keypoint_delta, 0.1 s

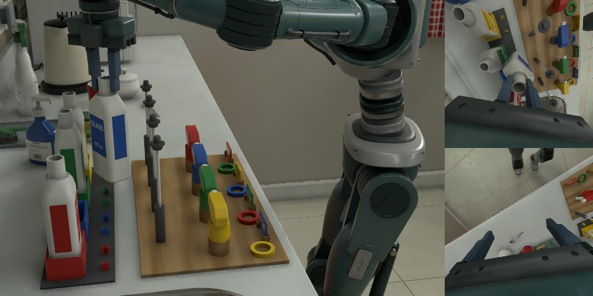R 6 251 1557, 0 100 0, -14 0 -99, 110. L -213 307 1046, 0 100 1, 95 0 -33, 26. Base. Camera 569, 0 38 92, 100 0 0

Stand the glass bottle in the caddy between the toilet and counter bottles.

R500500500 L491503456476500503529501495
